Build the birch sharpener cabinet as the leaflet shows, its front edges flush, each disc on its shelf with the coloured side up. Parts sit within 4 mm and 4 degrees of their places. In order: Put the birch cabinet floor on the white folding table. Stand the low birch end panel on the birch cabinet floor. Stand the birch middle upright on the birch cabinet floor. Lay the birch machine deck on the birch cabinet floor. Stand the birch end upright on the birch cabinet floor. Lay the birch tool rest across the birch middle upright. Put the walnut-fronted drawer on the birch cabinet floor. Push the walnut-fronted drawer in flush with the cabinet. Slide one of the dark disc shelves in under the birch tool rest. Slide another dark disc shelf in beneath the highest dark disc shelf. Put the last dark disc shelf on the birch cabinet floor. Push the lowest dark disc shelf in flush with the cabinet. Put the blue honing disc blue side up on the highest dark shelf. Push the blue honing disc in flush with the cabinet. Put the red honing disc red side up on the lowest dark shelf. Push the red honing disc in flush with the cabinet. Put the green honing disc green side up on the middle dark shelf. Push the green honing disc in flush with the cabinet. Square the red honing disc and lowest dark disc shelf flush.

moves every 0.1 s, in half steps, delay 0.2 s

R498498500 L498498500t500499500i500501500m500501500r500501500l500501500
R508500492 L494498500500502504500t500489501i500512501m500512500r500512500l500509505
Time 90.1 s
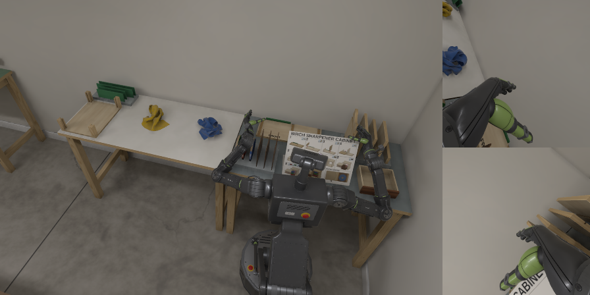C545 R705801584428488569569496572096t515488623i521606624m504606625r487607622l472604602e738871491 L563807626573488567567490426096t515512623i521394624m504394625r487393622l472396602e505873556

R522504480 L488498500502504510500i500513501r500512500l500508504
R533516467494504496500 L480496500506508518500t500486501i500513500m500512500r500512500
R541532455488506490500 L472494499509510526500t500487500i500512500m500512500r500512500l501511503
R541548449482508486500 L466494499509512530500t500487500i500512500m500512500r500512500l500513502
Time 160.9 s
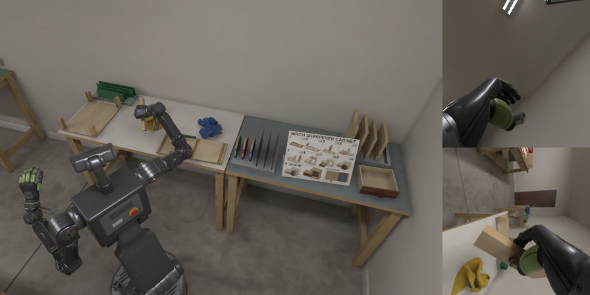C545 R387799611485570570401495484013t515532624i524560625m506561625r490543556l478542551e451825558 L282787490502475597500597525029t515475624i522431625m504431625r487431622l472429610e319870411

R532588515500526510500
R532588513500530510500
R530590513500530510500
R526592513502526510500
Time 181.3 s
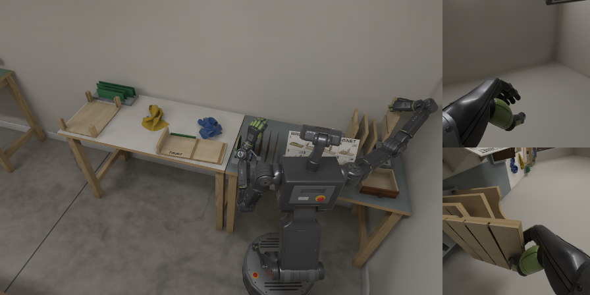C545 R769780615521571568405499531013t516532624i524559625m507559625r490543556l478542551e736786537 L570787583568475569517597518029t515475624i522431625m504431625r487431622l472429610e543870500

R452416505504518504500
R466436497504510502500e484480514
R480458492
R490480494
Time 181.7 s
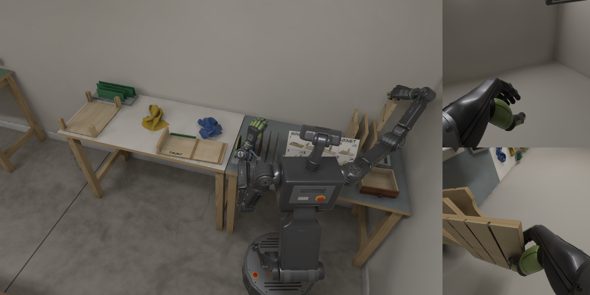C545 R760762617528570566410496543013t516532624i524559625m507559625r490543556l478542551e733780540 L570787583568475569517597518029t515475624i522431625m504431625r487431622l472429610e543870500

hold
R498496496500500500500
hold
hold
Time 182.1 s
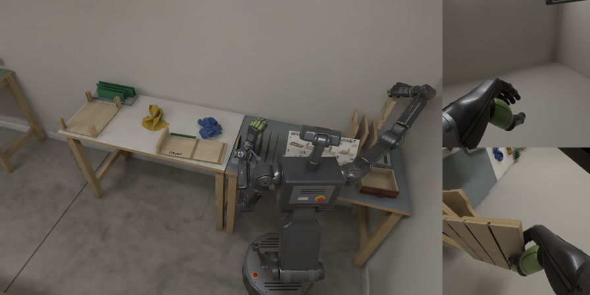C545 R758759617528569566410495544013t516532624i524559625m507559625r490543556l478542551e732778542 L570787583568475569517597518029t515475624i522431625m504431625r487431622l472429610e543870500

hold
hold
R494496494
hold
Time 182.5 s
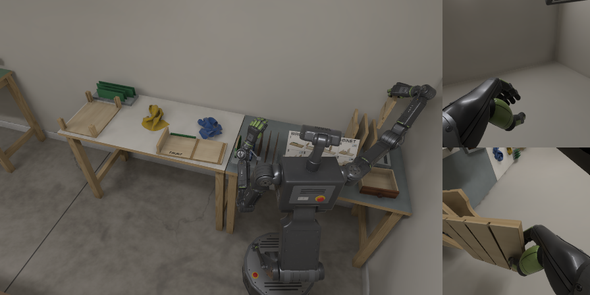C545 R758758616528569566410495544013t516532624i524559625m507559625r490543556l478542551e732778542 L570787583568475569517597518029t515475624i522431625m504431625r487431622l472429610e543870500

hold
hold
B500502501
B500507505
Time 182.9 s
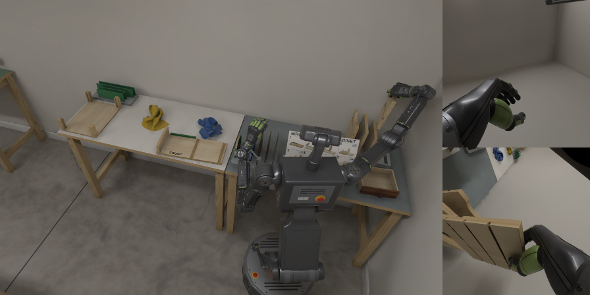C545 R758759616528569566410495544013t516532624i524559625m507559625r490543556l478542551e732778541 L570787583568475569517597518029t515475624i522431625m504431625r487431622l472429610e543870500

B501515511
Ri497489496m498488494 B501523518
B502530524
B502537529
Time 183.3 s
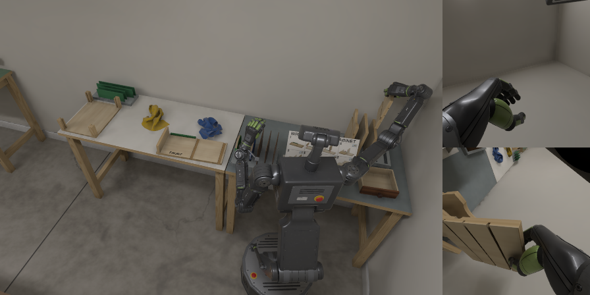C545 R749759621526569567409495541013t516532624i524559625m507559625r490543556l478542551e724778545 L562787582566475571516597519029t515475624i522431625m504431625r487431622l472429610e536870498

B502544533
B501549538
B501554542
B501559546
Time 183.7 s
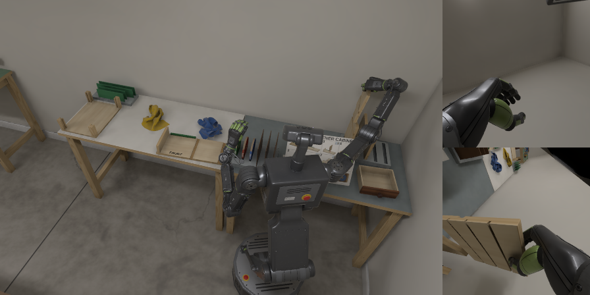C545 R715759634519569569405495531012t516532624i523560625m506559625r490543556l478542551e699778556 L533787577558475577515597520029t515475624i522431625m504431625r487431622l472429610e517870490

B501563548
B501565551
B501568553
R498494494 B501569553
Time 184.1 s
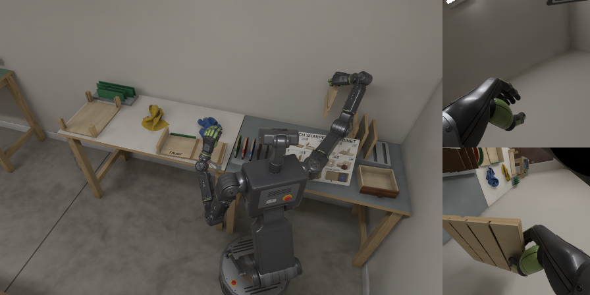C545 R671759645510569571402495519012t516532624i523560625m506559625r490543556l478542551e671778564 L498787565548475584512597522029t515475624i522431625m504431625r487431622l472429610e497870479

B501569553
B501569553
B501568553
B501566551
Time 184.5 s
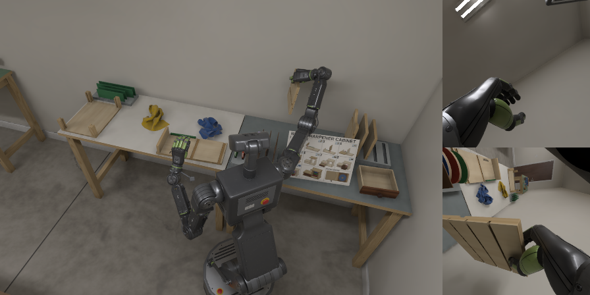C545 R613759651499569572400495503012t516532624i523560625m506559625r490543556l478542551e626778571 L456787543534475591508597524029t515475624i522431625m504431625r487431622l472429610e469870459

B502562548
B502559545
B501554542
Rt500523492i499488496 B501548538
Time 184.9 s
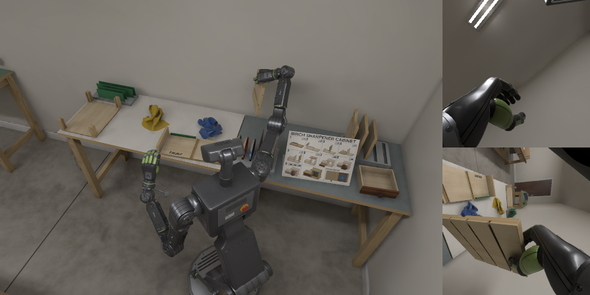C545 R559758648488569571401495487012t516532624i523560625m506559625r490543556l478542551e583778571 L420787517519475595504597525029t515475624i522431625m504431625r487431622l472429610e445870435

B501543533
B502536528
B501530523
B501522517
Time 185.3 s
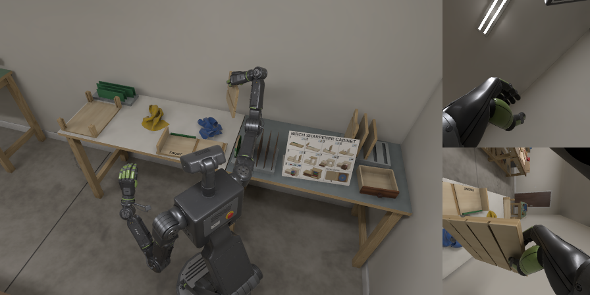C545 R517758639479569569403495475012t516532624i524560625m506559625r490543556l478542551e546778565 L395787493508475596501597525029t515475624i522431625m504431625r487431622l472429610e428870412

B501514511
B501506505
hold
hold
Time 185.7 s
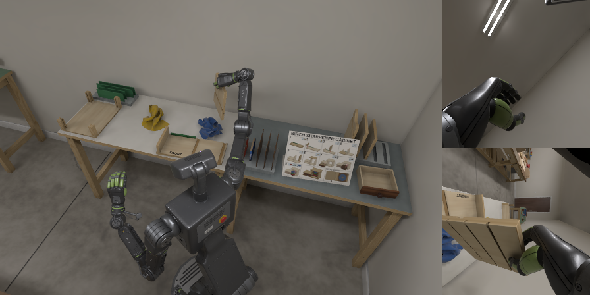C545 R504758635477569568404495472012t516532624i524560625m506559625r490543556l478542551e536778563 L387787485504475597501597525029t515475624i522431625m504431625r487431622l472429610e424870405

hold
hold
hold
hold
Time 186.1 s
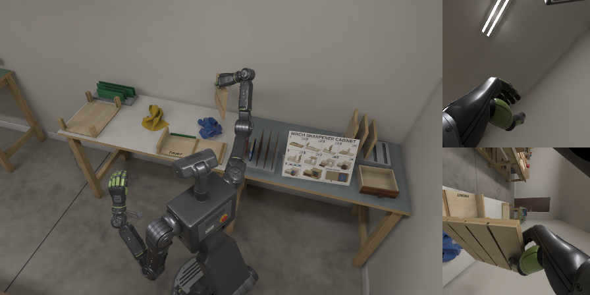C545 R506759637476569568404495472012t516532624i524559625m506559625r490543556l478542551e536778563 L389787486504475597500597525029t515475624i522431625m504431625r487431622l472429610e424870405

hold
hold
hold
R480498486500502502500
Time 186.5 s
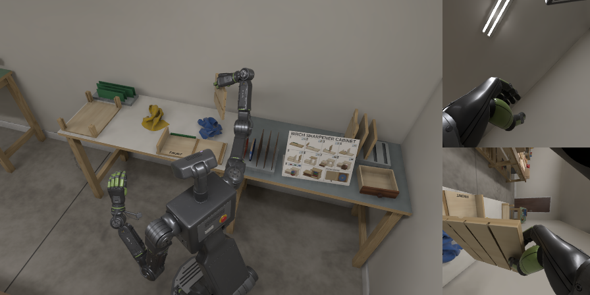C545 R505759636476569568404495472012t516532624i524559625m506559625r490543556l478542551e536778563 L388787485504475597500597525029t515475624i522431625m504431625r487431622l472429610e424870405

R454504477498506502500
R433524469498514504500
R425544463500522508500
R431566461500524510500
